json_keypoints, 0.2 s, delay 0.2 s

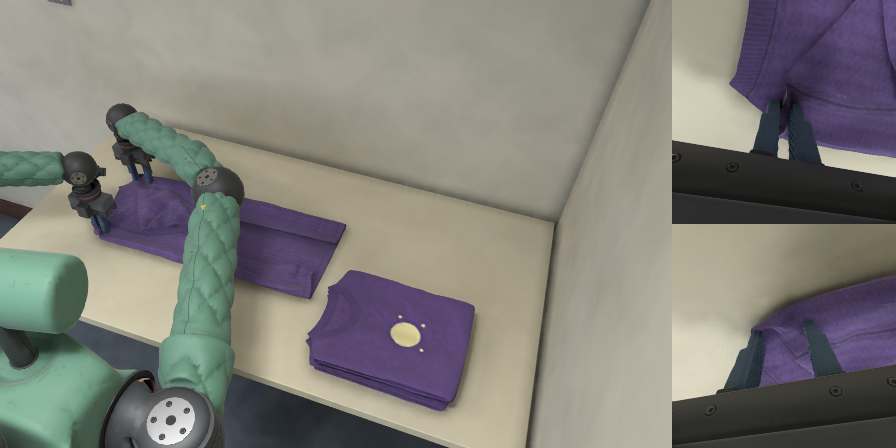R 834 361 19, 0 -7 -100, -1 -100 7, 40. L 616 350 16, 0 -5 -100, -1 -100 5, 11. Base. Camera -267 -603 1192, 68 21 -71, 33 -94 3
{"right": {"points": [834.6, 368.9, 139.0, 834.7, 390.9, 17.2, 833.8, 330.7, 21.3]}, "left": {"points": [615.8, 356.0, 135.6, 615.4, 334.8, 16.5, 615.7, 365.4, 15.0]}, "base": [0.0, 0.0, 0.000]}

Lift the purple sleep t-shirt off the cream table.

{"right": {"points": [833.4, 368.9, 132.3, 833.5, 390.9, 10.5, 832.6, 330.7, 14.6]}, "left": {"points": [615.7, 355.9, 132.7, 615.0, 335.7, 13.6, 615.2, 364.8, 12.2]}}
